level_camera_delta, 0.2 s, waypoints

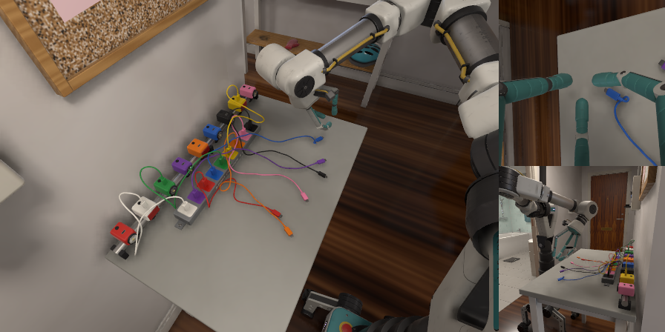R 215 563 623, 57 77 27, -72 63 -29, 26, tips 0 -19 200, 17 10 199, -16 10 200. Base. Camera 681, -3 79 62, 100 4 0

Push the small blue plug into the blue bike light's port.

R517531497502490488501t500501500i501501500m500500500 B500500500
